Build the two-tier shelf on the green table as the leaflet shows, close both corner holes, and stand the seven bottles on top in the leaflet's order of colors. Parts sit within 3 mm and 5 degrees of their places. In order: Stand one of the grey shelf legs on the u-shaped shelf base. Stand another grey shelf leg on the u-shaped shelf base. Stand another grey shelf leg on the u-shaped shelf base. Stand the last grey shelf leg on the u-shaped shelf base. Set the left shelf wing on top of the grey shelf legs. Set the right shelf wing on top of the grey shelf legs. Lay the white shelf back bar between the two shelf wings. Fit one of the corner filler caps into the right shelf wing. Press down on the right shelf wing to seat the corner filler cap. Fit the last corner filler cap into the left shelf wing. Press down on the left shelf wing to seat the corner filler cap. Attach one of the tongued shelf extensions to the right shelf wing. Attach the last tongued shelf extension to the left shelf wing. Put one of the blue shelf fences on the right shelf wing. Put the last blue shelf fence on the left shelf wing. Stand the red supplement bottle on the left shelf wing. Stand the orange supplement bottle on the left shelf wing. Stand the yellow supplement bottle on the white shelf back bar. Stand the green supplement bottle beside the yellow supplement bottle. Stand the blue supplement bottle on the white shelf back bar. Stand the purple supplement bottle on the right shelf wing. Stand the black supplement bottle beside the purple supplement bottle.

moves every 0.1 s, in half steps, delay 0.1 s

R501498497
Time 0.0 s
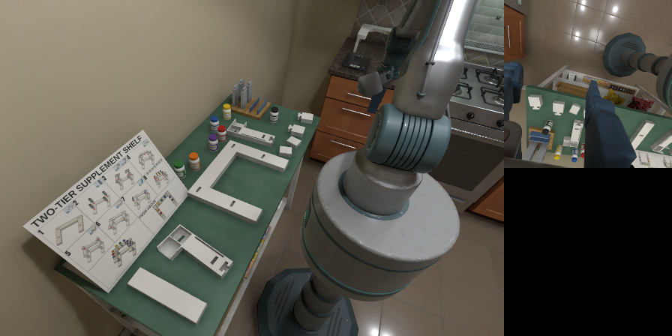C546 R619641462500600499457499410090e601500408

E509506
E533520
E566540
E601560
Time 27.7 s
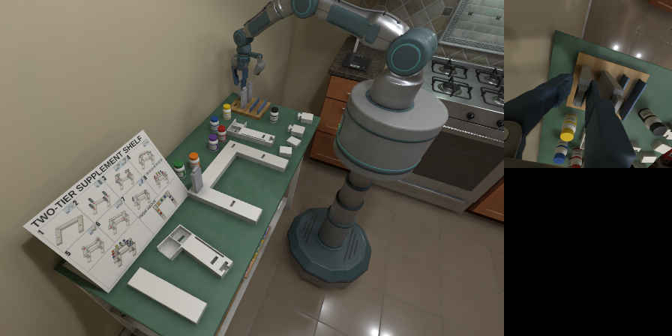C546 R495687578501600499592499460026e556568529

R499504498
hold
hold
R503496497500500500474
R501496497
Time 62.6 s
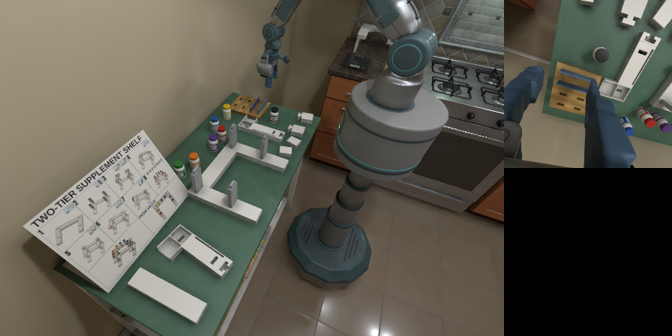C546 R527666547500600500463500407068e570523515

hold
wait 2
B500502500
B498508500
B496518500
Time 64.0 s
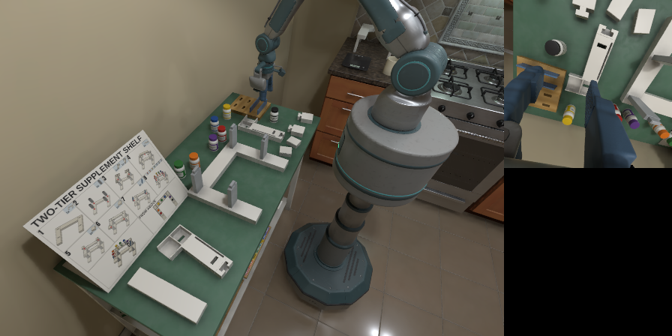C546 R518666509500600500463500407068e560523473

B484571500
B485571501
B485568501
B485564500
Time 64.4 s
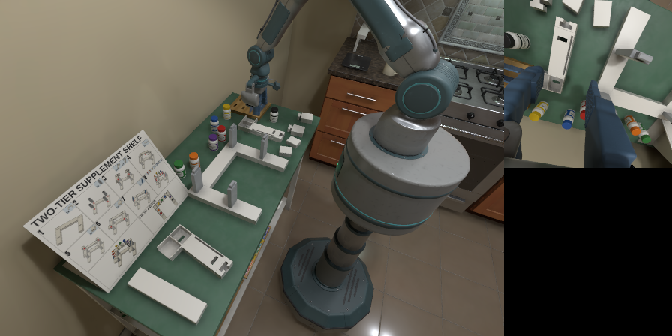C546 R511666480500600500463500407068e552523444

B487559500
B488552500
B490545500
B492536500
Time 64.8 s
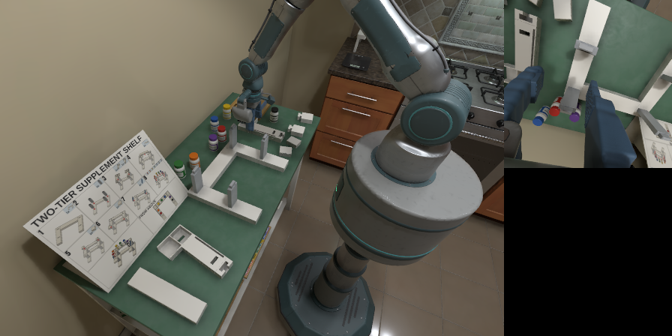C546 R505666456500600501463501407068e547523422

B494527500
B496517500
hold
hold
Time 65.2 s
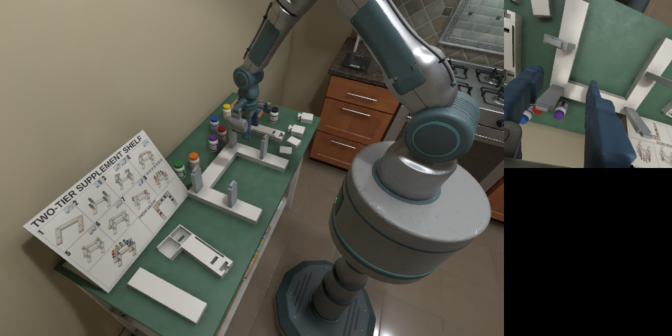C546 R502666446500600501463501407068e545523415

hold
hold
hold
R508508520
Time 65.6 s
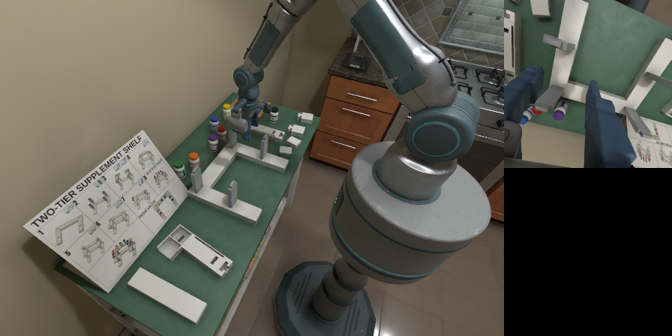C546 R502666447500600500463500407068e545523415

R515520548
R523532577500502500500
R526536591
R531540597
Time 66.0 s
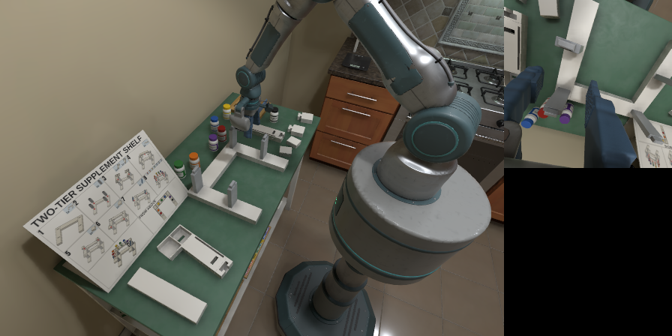C546 R505671458500600500462500407068e546530424

R532540597
R530540598502502499500
R530542598
R529542599
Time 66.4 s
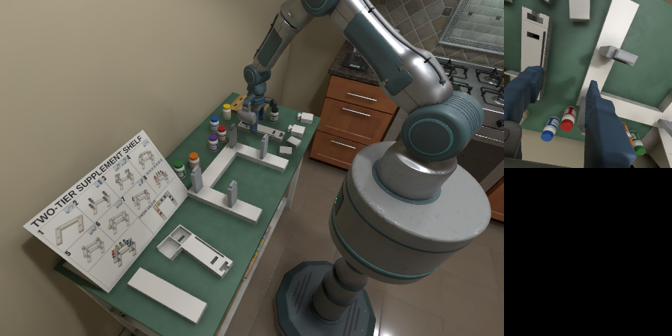C546 R511680479501600499462500408068e550542437

R529542594
R525544585503502501500
R521548569
R514548542
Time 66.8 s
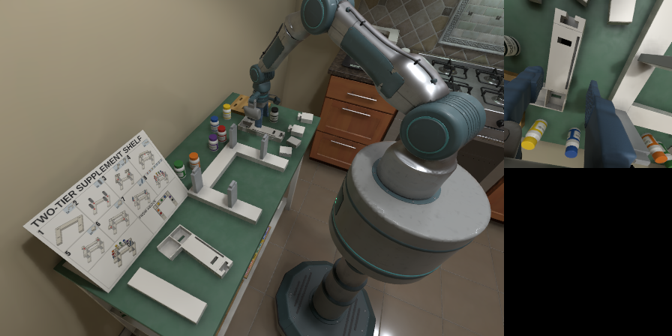C546 R516690498500600499461500408068e554557447

R506542519502500499500
R502524504
hold
R501496497
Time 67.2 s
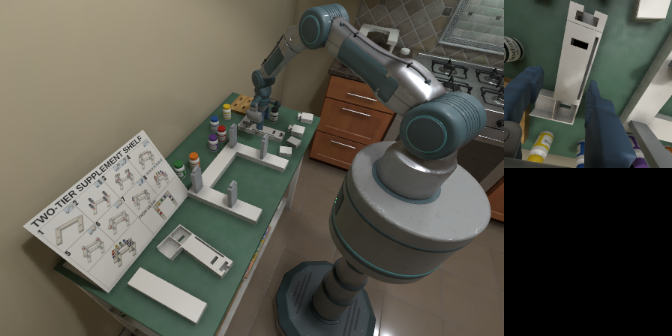C546 R518698503501600500461500408068e554563449

hold
hold
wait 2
R500496496
hold
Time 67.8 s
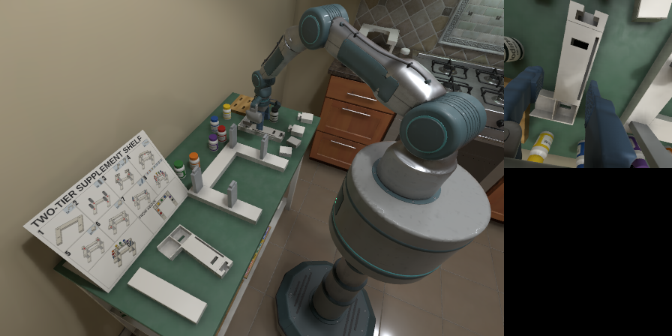C546 R518698503501600500461500408068e554563449

hold
hold
R500516496
R502534495
R502544495
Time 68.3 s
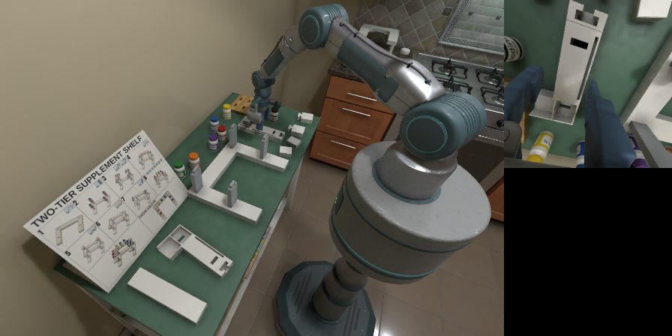C546 R518700502501600500461500408068e553566449

R502538499501500502500
R503530501
R503518503
R502508499
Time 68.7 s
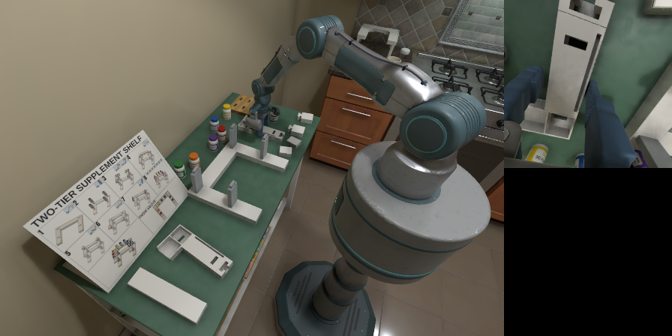C546 R518708503500600500461500408068e553572450

hold
hold
R501496497500500500460
R502496499500500500460
